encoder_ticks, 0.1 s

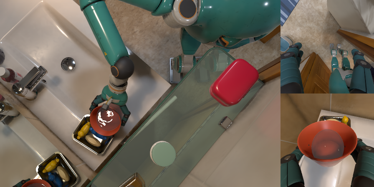R joints 97 134 -78 134 73 -55 155, 414 -506 970, 54 -28 -79, -46 -89 0, 98, tips 0 -57 146, 12 60 147, -12 55 147. L joints 141 80 -92 101 -62 98 -39, 474 242 1073, 0 0 -100, 0 -100 0, 126, tips 0 75 145, 12 -74 147, -12 -74 147. Torso joints 397. Camera 508 -400 1935, -17 1 -98, 5 100 0
3150,3570,1162,3578,2876,1417,3814,98,0,-57,146,12,60,147,-12,55,147,3656,2957,1005,3199,1340,3158,1603,126,0,75,145,12,-74,147,-12,-74,147,397

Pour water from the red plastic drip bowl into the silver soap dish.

3146,3551,1179,3569,2889,1373,3851,84,0,-36,146,12,45,149,-12,37,147,3656,2957,1005,3199,1341,3158,1603,126,0,75,145,12,-74,147,-12,-74,147,397
